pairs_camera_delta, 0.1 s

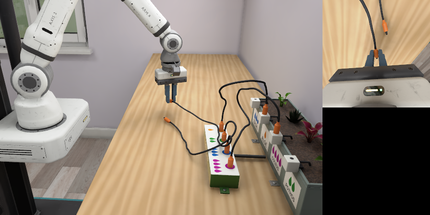R 36 -32 1055, 1 89 46, -96 14 -23, 12. Base. Camera 464, 0 -91 -41

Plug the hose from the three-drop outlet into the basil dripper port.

position x=+27 y=-16 z=-22 rotation rx=-8.7 ry=+0.1 rz=-4.3 grip=-12 | base forward=+0 left=+0 turn_left=+0.0
